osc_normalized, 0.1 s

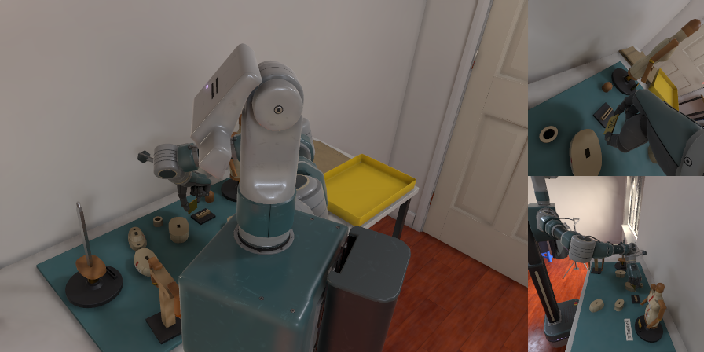R 483 -480 95, -2 0 -100, -9 -100 0, 21, tips 15 22 124, 15 72 125, 6 45 63, -10 42 56, -22 42 51. Base. Camera -131 436 891, 33 -78 -54, -90 -42 5

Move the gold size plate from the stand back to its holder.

[-0.011, -0.073, -0.046, -0.003, 0.006, -0.111, 0.88, 0.000, 0.000, 0.000, 0.000, 0.000, 0.000, 0.000, 0.000, 0.000, 0.000, 0.000, 0.000, 0.000, 0.000, 0.000, 0.000, 0.000, 0.000]
